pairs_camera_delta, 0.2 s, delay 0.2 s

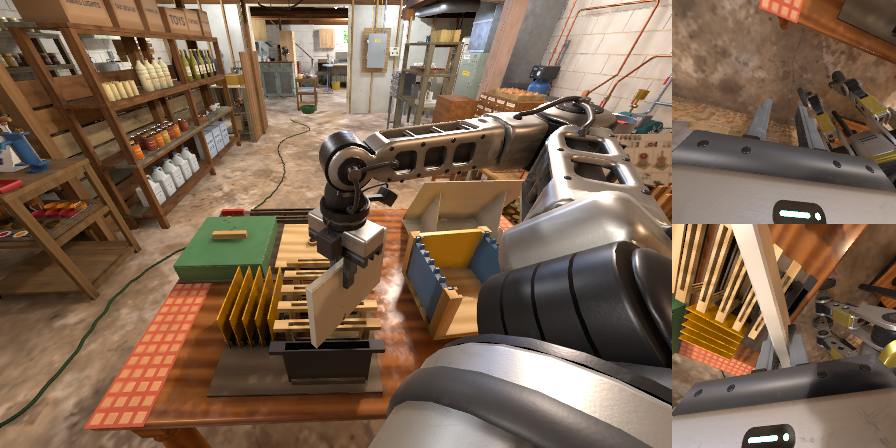R 12 92 428, 0 82 58, 75 38 -54, 14. L -398 238 211, 0 81 58, 99 -7 9, 34. Base. Head -46 36. Camera 645, 0 -81 -58

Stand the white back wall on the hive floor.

R: position x=+90 y=-27 z=+9 rotation rx=-0.1 ry=+8.4 rz=+5.9 grip=-14 | L: position x=+0 y=+0 z=+0 | base forward=+0 left=+0 turn_left=+0.0
